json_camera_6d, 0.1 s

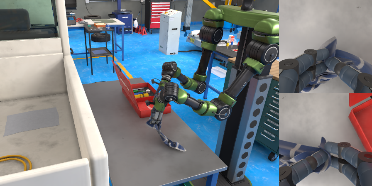R 107 54 1519, -38 87 32, 2 -34 94, 0, tips 0 -5 141, 12 7 145, -12 7 144. L 75 158 1311, -28 88 39, -25 -46 85, 0, tips 0 8 145, 12 -3 146, -12 -3 146. Base. Camera 1703, 2 -90 -44
{"right": {"position": [0.107, 0.054, 1.519], "rotation": [-0.923, -0.367, -0.115, 0.018, -0.340, 0.940], "gripper": 0.000, "thumb": [0.000, -0.005, 0.141], "index": [0.012, 0.007, 0.145], "middle": [-0.012, 0.007, 0.144]}, "left": {"position": [0.075, 0.158, 1.311], "rotation": [-0.927, -0.135, -0.349, -0.253, -0.459, 0.852], "gripper": 0.000, "thumb": [0.000, 0.008, 0.145], "index": [0.012, -0.003, 0.146], "middle": [-0.012, -0.003, 0.146]}, "base": [0.000, 0.000, 0.000]}

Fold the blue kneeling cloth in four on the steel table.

{"right": {"position": [0.058, 0.025, 1.476], "rotation": [-0.890, -0.437, -0.133, 0.007, -0.304, 0.953], "gripper": 0.000, "thumb": [0.000, 0.012, 0.132], "index": [0.012, -0.008, 0.137], "middle": [-0.012, -0.009, 0.136]}, "left": {"position": [0.050, 0.129, 1.266], "rotation": [-0.869, -0.195, -0.455, -0.322, -0.475, 0.819], "gripper": 0.000, "thumb": [0.000, -0.019, 0.129], "index": [0.012, 0.017, 0.134], "middle": [-0.012, 0.017, 0.135]}, "base": [0.000, 0.000, 0.000]}
